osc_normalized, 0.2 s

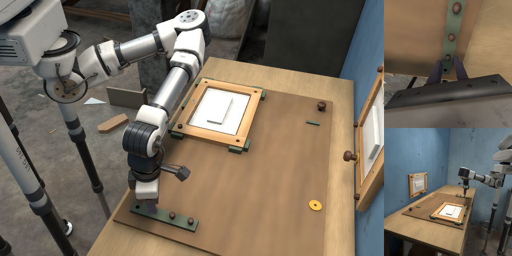R 496 -226 904, 0 -1 -100, 14 -99 1, 29. Base. Camera 652 -685 1594, -8 73 -68, 100 9 -2

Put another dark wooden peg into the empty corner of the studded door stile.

[0.003, 0.000, -0.078, 0.000, 0.000, 0.000, 0.47, 0.000, 0.000, 0.000]
